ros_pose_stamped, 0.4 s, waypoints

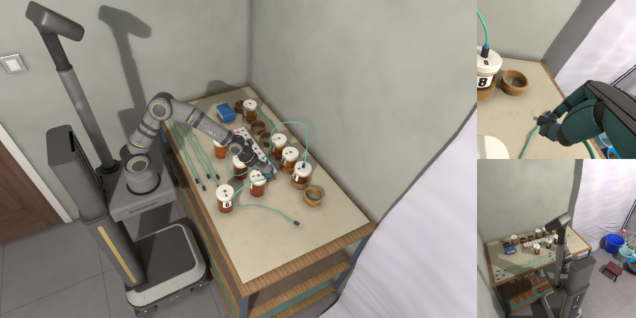R 541 -256 200, 22 3 -97, 54 -83 10, 3, tips 15 28 105, 13 49 106, 6 38 52. Base. Camera 66 -938 1187, 30 61 -73, 90 -44 0
pose: {position: {x: 0.5407, y: -0.2560, z: 0.2002}, orientation: {x: 0.951, y: 0.287, z: 0.112, w: 0.019}}
gripper: {position: 0.0029}
thumb: {thumb_x: 0.0152, thumb_y: 0.0280, thumb_z: 0.1047}
index: {index_x: 0.0132, index_y: 0.0489, index_z: 0.1060}
middle: {middle_x: 0.0056, middle_y: 0.0381, middle_z: 0.0521}
base: {forward: 0.0000, left: 0.0000, turn_left: 0.000}

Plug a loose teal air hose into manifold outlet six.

pose: {position: {x: 0.5523, y: -0.2036, z: 0.2084}, orientation: {x: 0.915, y: 0.401, z: 0.002, w: 0.050}}
gripper: {position: 0.0000}
thumb: {thumb_x: 0.0158, thumb_y: 0.0410, thumb_z: 0.1006}
index: {index_x: 0.0157, index_y: 0.0349, index_z: 0.1011}
middle: {middle_x: 0.0055, middle_y: 0.0382, middle_z: 0.0528}
base: {forward: 0.0000, left: 0.0002, turn_left: 0.000}
